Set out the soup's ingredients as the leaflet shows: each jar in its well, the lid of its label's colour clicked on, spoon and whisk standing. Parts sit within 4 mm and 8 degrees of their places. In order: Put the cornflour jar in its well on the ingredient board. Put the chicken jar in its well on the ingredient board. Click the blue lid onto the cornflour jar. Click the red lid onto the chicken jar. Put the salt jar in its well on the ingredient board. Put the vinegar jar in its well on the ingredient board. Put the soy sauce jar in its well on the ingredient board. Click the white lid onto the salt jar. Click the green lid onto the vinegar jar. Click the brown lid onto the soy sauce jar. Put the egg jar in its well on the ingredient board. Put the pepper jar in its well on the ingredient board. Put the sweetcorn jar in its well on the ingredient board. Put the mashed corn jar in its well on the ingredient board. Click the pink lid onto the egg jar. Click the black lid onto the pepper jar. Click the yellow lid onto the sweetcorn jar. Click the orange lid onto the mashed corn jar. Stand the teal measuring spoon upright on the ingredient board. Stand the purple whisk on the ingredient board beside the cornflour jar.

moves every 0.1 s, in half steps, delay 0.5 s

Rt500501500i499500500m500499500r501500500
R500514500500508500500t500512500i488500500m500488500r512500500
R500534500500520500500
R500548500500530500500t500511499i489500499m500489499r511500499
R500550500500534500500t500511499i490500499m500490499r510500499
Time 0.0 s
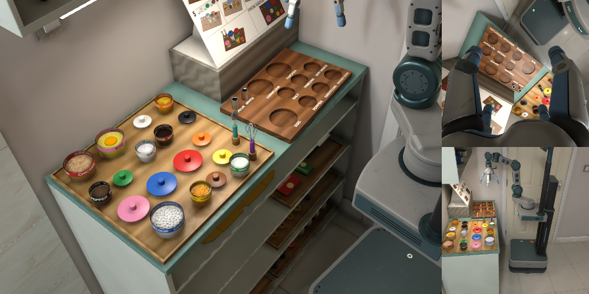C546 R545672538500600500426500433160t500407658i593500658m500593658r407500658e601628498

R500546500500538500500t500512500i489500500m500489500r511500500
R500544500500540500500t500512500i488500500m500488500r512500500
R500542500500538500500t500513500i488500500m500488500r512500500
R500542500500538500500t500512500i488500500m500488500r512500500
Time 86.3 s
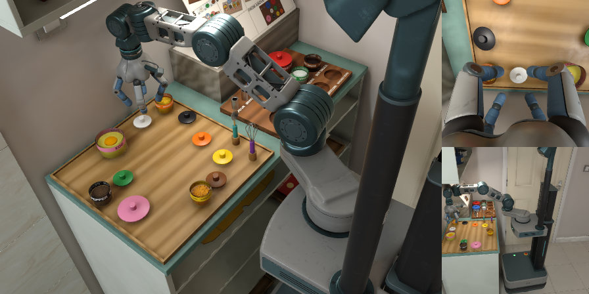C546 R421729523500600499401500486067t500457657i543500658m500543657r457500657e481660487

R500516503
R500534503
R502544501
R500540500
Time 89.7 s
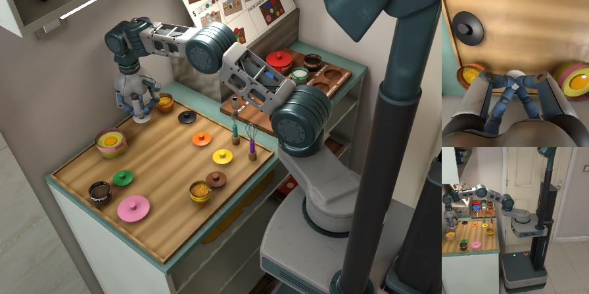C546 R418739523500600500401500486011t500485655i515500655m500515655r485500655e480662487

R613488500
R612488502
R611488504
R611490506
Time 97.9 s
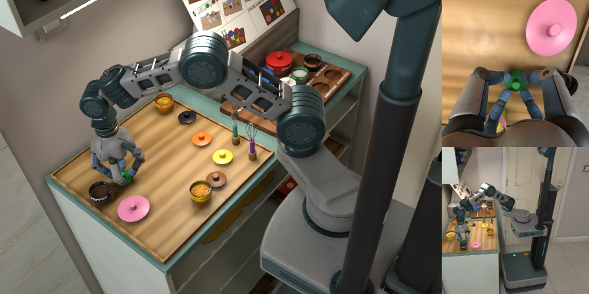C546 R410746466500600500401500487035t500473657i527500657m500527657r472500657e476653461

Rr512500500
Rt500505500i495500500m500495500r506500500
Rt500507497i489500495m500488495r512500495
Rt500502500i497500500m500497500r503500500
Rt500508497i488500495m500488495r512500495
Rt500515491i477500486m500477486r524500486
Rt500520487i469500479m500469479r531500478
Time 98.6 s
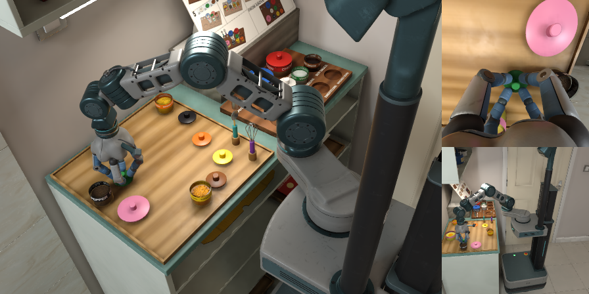C546 R410746466500600500401500487021t500481657i520500657m500520657r480500658e476653461

Rt500517490i473500483m500473483r527500482
Rt500516491i475500484m500474483r526500483
R506488505i474500483
R516466512
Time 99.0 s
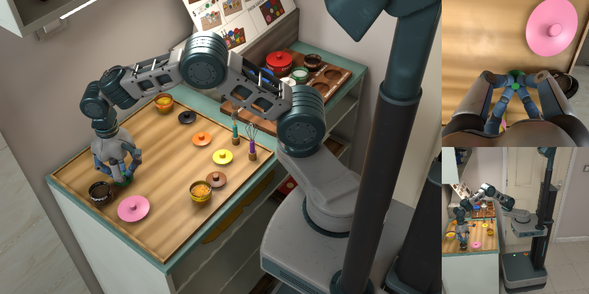C546 R410746466500600500401500487014t500484657i517500657m500517657r484500657e476653461

R539456528
R566460548
R586472562
R594480568
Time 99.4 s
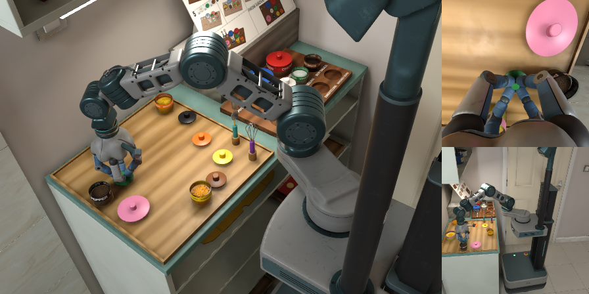C546 R410746466500600500401500487011t500485656i516500656m500515656r485500656e476653461

R594486568e578476532
R594490568e578482529
R594490568
R592490567
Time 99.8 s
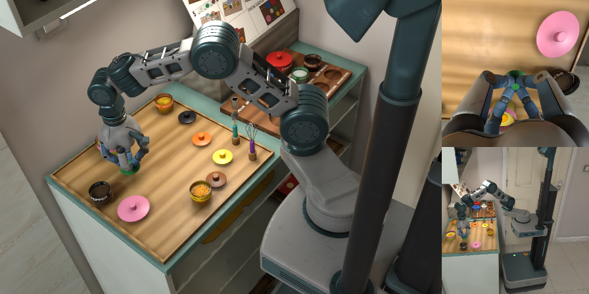C546 R415740470500600500401499486011t500485656i516500656m500515656r485500656e484647464

R592490567
R594490568
R594490568m500473482r527500482
R594490568
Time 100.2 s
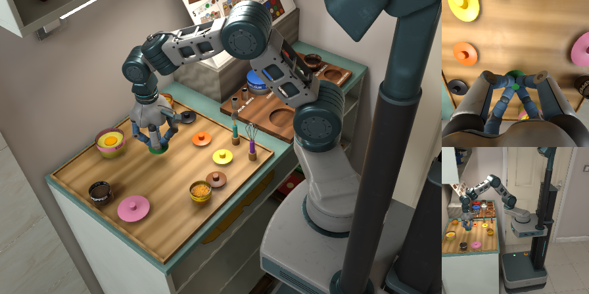C546 R437736486499600500401499487011t500485656i516500656m500515656r485500656e502641470

R594490568
R592490567
R592490567
R592490567
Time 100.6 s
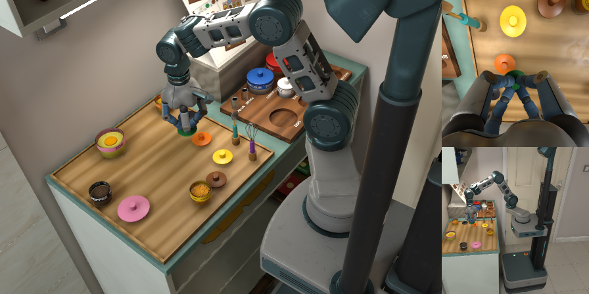C546 R457734501499600500401499486011t500485656i516500656m500515656r485500656e517637474

R595490566
R595490566
R594488568e548506520
R593490570
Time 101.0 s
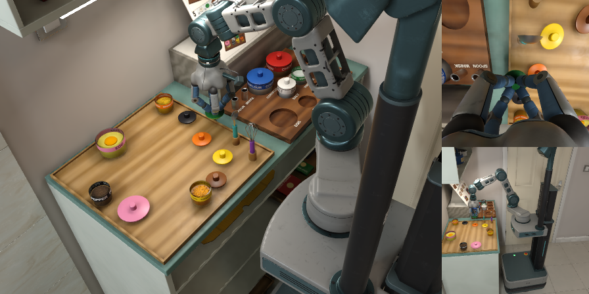C546 R476732515499600499401499486011t500485656i516500656m500515656r485500656e530635477

R594490568
R592490567
R592490567
R594492568
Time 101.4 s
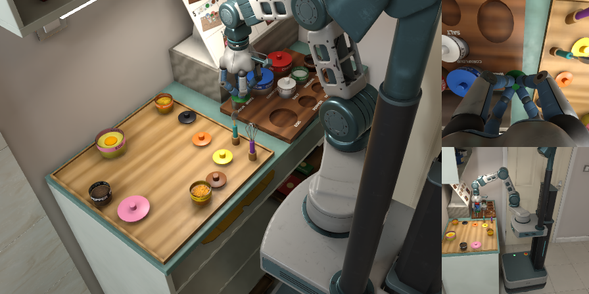C546 R496729529499600499401499486011t500485656i516500656m500515656r485500656e540634480

R591498566
R589506564
R575518554
R550534536
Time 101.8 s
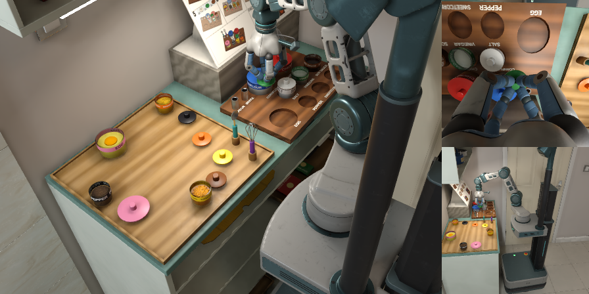C546 R516727544499600499401499486011t500485656i516500656m500515656r485500656e549636485

R524532518
R506516505
R500504500
hold
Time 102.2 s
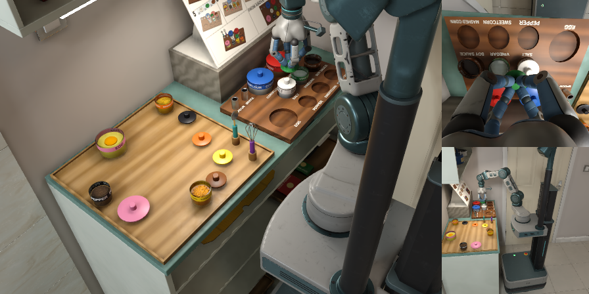C546 R535727558499600499401499486011t500485656i516500656m500515656r485500656e555640492

hold
hold
R498504499
R497510500
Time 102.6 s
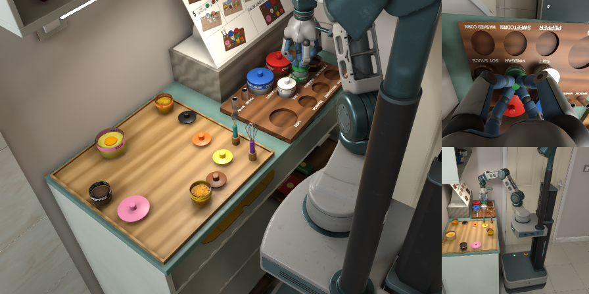C546 R542732563500600499401499486011t500485656i516500656m500515656r485500656e557643497

R499516502
R500518500
R500518500t500515492i473500482
R500518500
R500516500
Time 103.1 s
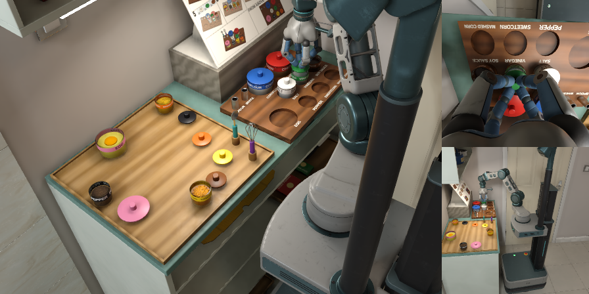C546 R542733563500600500401500487011t500485656i516500656m500515656r485500656e557643497

R500520500e504512505
hold
R500518500t500517490
hold
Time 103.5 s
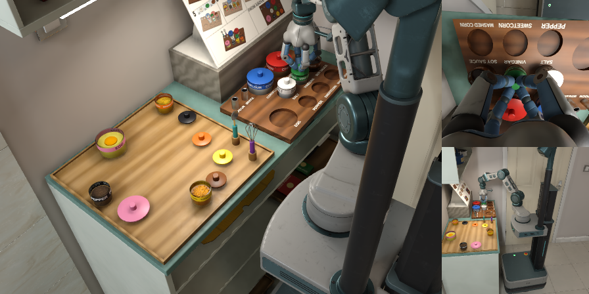C546 R542736563500600500401500487011t500485656i515500656m500515656r485500656e557644498

hold
R500510500t500509495i485500492m500485492r515500492
R500504500t500500501i500500501m500499500r501500500
R500500500t500498500i502500500m500502500r498500500
